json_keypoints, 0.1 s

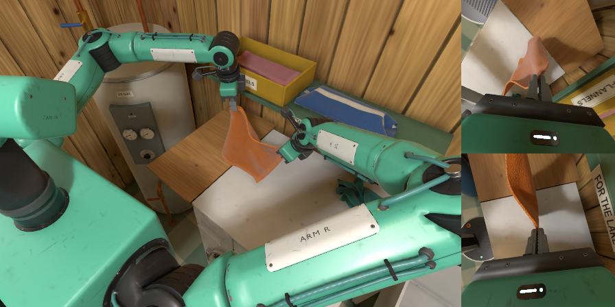R 600 -191 267, 26 44 -86, 96 -24 17, 2. L 620 9 355, 15 -3 -99, 87 47 12, 4. Base. Camera 52 -377 899, 54 39 -75, 56 -83 -3
{"right": {"points": [569.2, -243.9, 370.5, 589.4, -188.4, 265.5, 610.9, -193.7, 269.2]}, "left": {"points": [602.7, 12.0, 473.9, 631.1, 14.6, 356.7, 609.8, 3.2, 353.9]}, "base": [0.0, 0.0, 0.000]}

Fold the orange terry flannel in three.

{"right": {"points": [577.5, -244.8, 385.0, 596.9, -197.6, 275.9, 616.2, -201.9, 279.3]}, "left": {"points": [609.1, 10.9, 468.8, 638.9, 10.9, 351.9, 616.3, 2.1, 348.7]}, "base": [0.0, -0.1, 0.000]}
